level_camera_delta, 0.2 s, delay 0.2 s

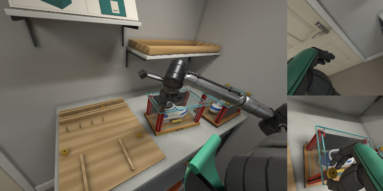R 115 313 433, 0 100 -1, 26 1 97, 28, tips 13 25 124, 24 68 125, 6 68 125, -10 42 57, -22 41 52. L -469 121 7, 0 100 0, 66 0 -75, 96, tips 15 12 123, 21 -106 124, 4 -106 125, -13 -107 122, -28 -104 102. Base. Head -42 26. Camera 491, 5 52 85, 100 -9 0

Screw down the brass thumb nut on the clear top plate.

R499499499500397500501t502500500i500500500m500500500r500498508l500499506 L500500500 B500500500
